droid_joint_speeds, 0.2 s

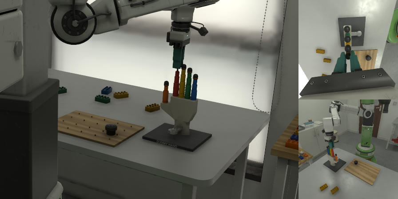R joints 66 105 -102 99 104 -76 -48, 840 -241 268, -1 0 -100, -98 21 1, 17. Torso joints 414. Base. Camera -857 -366 651, 95 12 -29, 15 -99 6

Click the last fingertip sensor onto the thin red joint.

[-0.01, -0.01, -0.03, -0.01, 0.00, 0.02, 0.35, 1.00, 0.000, 0.000, 0.000, 0.00]
